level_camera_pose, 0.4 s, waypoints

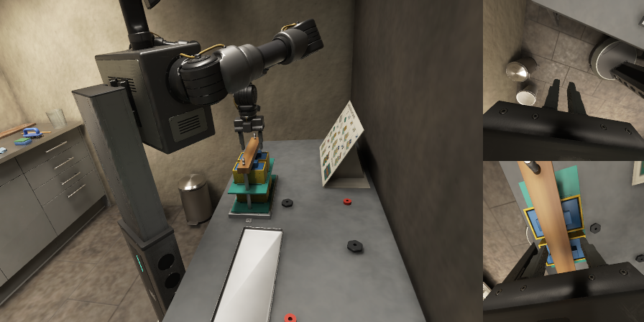R -15 443 1022, 0 100 0, 98 0 -21, 62. L -257 370 1509, 0 100 0, -11 0 -99, 16. Base. Camera 1486, -6 44 90, 99 13 0
R496611506500600500598500479062 L436592627500600500489500401016 B500500500

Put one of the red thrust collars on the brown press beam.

R520613500500600500595500470062
